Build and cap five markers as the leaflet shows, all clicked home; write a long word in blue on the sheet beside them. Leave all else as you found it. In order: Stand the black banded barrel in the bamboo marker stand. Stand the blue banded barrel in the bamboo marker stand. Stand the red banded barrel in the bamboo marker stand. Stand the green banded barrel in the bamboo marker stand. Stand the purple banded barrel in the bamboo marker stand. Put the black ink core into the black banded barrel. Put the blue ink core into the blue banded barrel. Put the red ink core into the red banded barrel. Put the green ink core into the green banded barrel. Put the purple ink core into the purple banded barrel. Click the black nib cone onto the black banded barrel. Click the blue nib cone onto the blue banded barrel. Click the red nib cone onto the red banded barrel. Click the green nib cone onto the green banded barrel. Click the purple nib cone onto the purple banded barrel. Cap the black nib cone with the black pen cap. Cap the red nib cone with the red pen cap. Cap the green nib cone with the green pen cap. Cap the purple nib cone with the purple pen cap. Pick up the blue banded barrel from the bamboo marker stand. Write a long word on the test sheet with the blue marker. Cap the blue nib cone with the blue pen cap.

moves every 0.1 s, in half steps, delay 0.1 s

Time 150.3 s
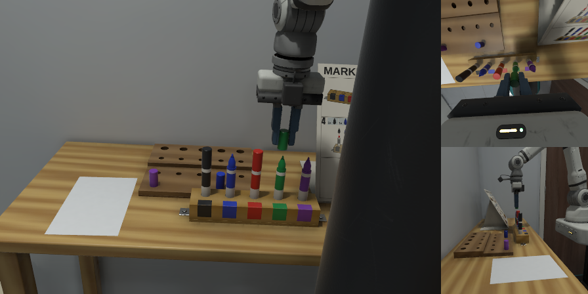C524 R532574419500600500600500499018e547466342

hold
R500504500
hold
hold
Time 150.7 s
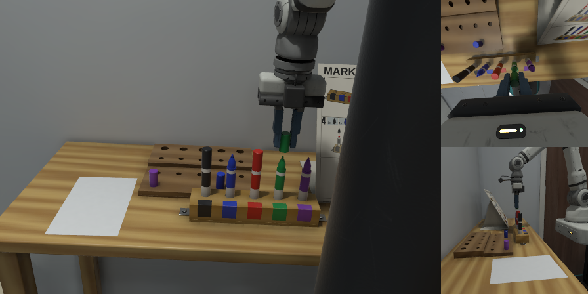C524 R532575419500600500600500499018e547466343

hold
R501510498
R501522498
R501530498
R500532500
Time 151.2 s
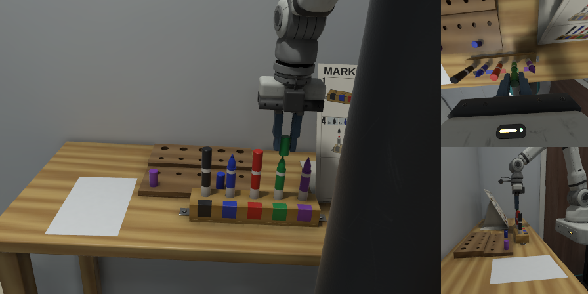C524 R532577419500600500600500499018e546466344

R500528500
R500522500
R500516500
R501516498
